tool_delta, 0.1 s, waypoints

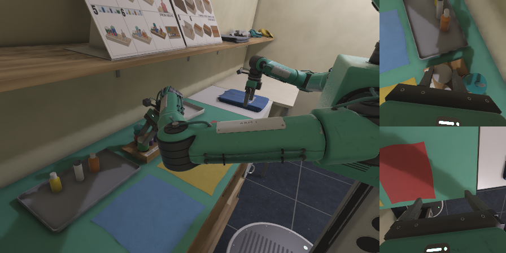R 369 384 1068, 0 100 0, 50 0 87, 110. L -145 463 707, -49 82 -31, -53 0 85, 45. Base. Camera 546, 5 48 88, 99 -10 0

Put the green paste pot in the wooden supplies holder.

R500500500500500500500 L498500504500500500494 B500500500
